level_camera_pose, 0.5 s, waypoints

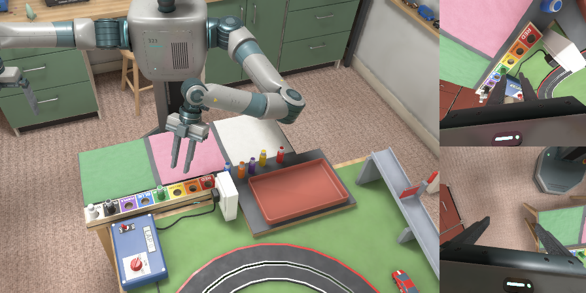R -675 898 950, 0 100 0, 100 0 4, 128. L -116 987 789, -19 90 -38, 90 1 -43, 36. Camera 1130, 1 75 66, 100 -1 0
R331724488500600500600500504128 L471747447481590462590501457036

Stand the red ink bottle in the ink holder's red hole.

L517747466486591460595501468036
